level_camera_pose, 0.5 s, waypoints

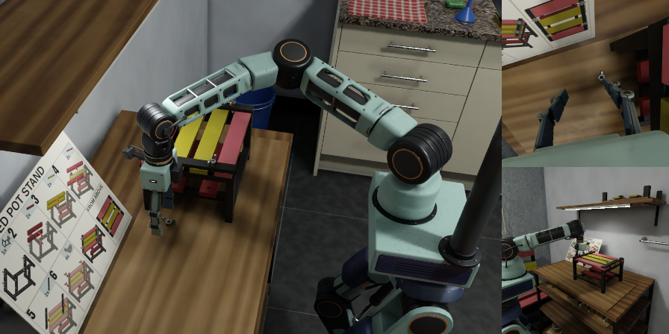R -166 978 983, 0 100 0, 17 0 99, 84. Base. Camera 1064, 3 64 77, 100 -5 0
R458744496500600500517500599084 B500500500

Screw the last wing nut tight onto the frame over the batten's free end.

R459756501500600499517501598084
